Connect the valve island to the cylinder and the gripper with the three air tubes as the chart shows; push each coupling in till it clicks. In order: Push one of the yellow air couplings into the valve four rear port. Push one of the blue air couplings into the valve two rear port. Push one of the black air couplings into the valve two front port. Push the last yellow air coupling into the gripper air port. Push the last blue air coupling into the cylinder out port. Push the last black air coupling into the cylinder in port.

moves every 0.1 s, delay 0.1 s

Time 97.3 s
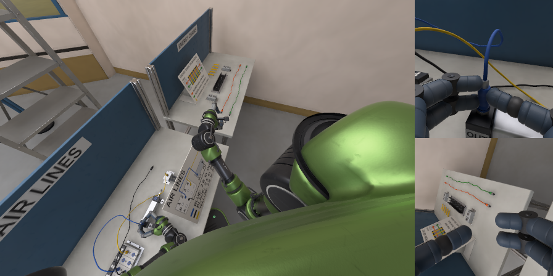C557 R515638375542557571518571432024t500479629i512520630m488520631e545658265 L408721255400506506507505600005t500511627i512490630m488489631e418652198

Lt500500501
L498500499t500502501i500499499m500501499
L500499499t500506502i500494500m500495500
L508496499t500508502i500491500m500492500
L517491499t500508502m500491500
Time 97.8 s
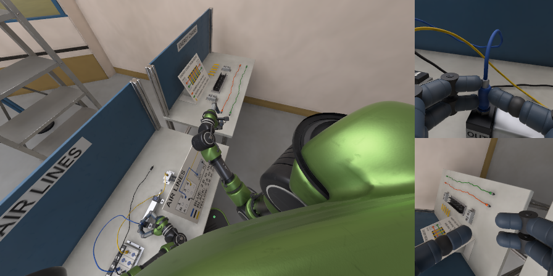C557 R515638375542557571518571432024t500479629i512520630m488520631e545658265 L408721254400506506507505600009t500514628i512488630m488488631e418652198

L523479499m500494500
L520466498i500497500
L509454497503498497500
L496447495507496494500
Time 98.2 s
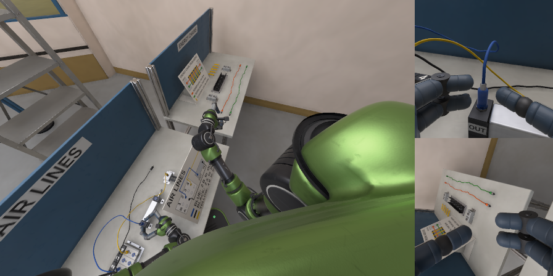C557 R515638375542557571518571432024t500479629i512520630m488520631e545658265 L415714254400506507507505600024t500521629i512481630m488480631e415651202

L483443493512495490500
L475442492515494489500
L473441490517493489500
L474440489518492490500
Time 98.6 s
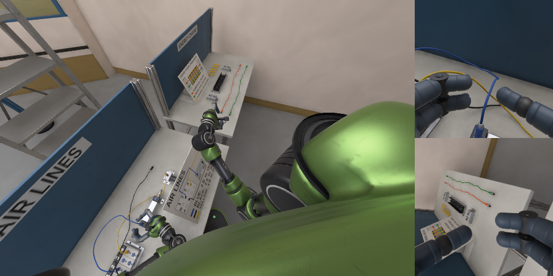C557 R515638375542557571518571432024t500479629i512520630m488520631e545658265 L411695252402517503501492600025t500522629i512480630m488480631e404644191

L478439489519491490500
L481442491520489489500
L488454498520487487500
L493469507520485484500
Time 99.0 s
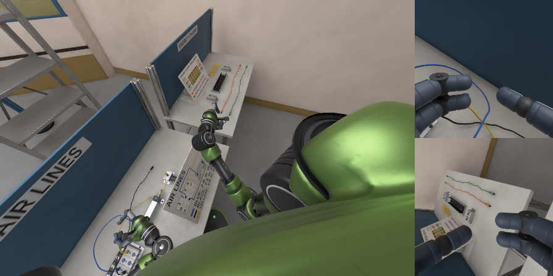C557 R515638375542557571518571432024t500479629i512520630m488520631e546658265 L403675249405531497487471595025t500522629i512480630m488480631e403635173

L499490521519485482500
L501508534518485481500
L501520546516487482500
L499525554514489483500
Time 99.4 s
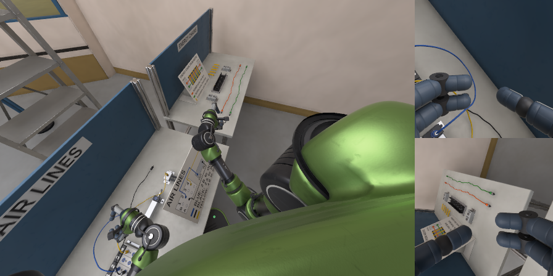C557 R515638375542557571518571432024t500479629i512520630m488520631e545658266 L401670255416553490462456581025t500522629i512480630m488480631e424639167

L496526557513491485500
L493525558513492485500
L490524557513493486500
L488524556512493486500
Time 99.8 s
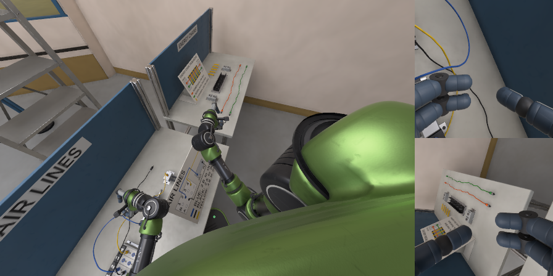C557 R515638375542557571518571432024t500479629i512520630m488520631e545658265 L400679274430570489443453567025t500522629i512480630m488480631e441651182

L487524556512494486500
L487525555512494485500
L487526555511494484500
L488527554511493484500
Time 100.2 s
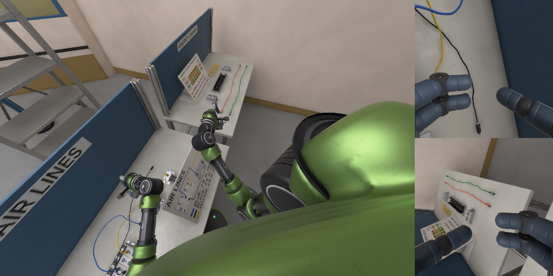C557 R515638375542557571518571432024t500479629i512520630m488520631e545658265 L396689295444583495429455555025t500522629i512480630m488480631e446656202

L491529553510493483500
L494531552510492482500
L500534550508492480500
L505537547507491479500
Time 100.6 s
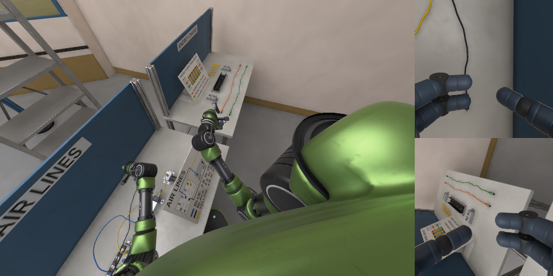C557 R515638374542557571518571432024t500479629i512520630m488520631e545658265 L392700314462593501416465543025t500522629i512480630m488480631e444658221

L511539543506490478500
L515538539505489478500
L516532531503490481500
L514523523502492485500
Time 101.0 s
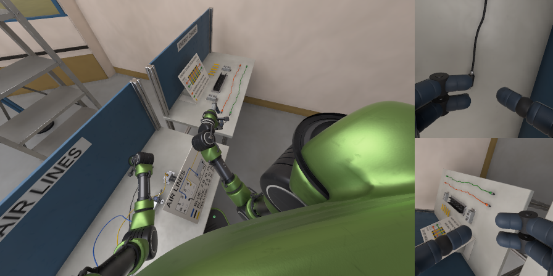C557 R515638374542557571518571432024t500479629i512520630m488520631e546658265 L396714331488599505405487530025t500522629i512480630m488480631e440655239

L509513513501495491500
hold
hold
hold
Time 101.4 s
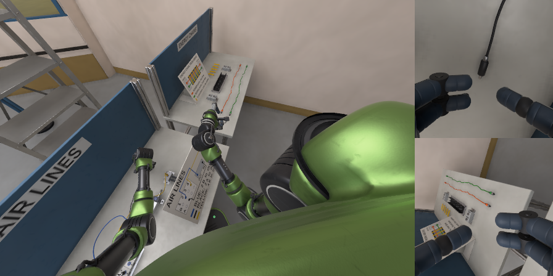C557 R516638374542557571518571432024t500479629i512520630m488520631e546658264 L400720337501600506402499522025t500522629i512480630m488480631e438653246

L500510498501502500500
L500521498500503500500
L500532497500504500500
L499535497500504500500
